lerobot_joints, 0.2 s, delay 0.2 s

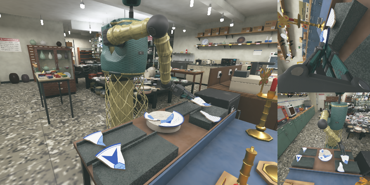R joints 95 1 37 116 0 84 -124, 657 131 911, 89 30 -35, -36 -2 -93, 6. Torso joints 799. Base. Camera 1130 -772 1213, -75 61 -28, 63 78 2
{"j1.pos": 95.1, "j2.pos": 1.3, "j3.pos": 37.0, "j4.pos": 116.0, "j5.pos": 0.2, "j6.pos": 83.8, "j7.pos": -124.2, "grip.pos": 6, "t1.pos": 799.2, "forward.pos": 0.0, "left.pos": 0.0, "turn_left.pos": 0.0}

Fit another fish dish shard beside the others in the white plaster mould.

{"j1.pos": 95.8, "j2.pos": 8.2, "j3.pos": 31.6, "j4.pos": 128.0, "j5.pos": -3.5, "j6.pos": 93.6, "j7.pos": -120.5, "grip.pos": 0, "t1.pos": 794.8, "forward.pos": 0.0, "left.pos": 0.0, "turn_left.pos": 0.0}
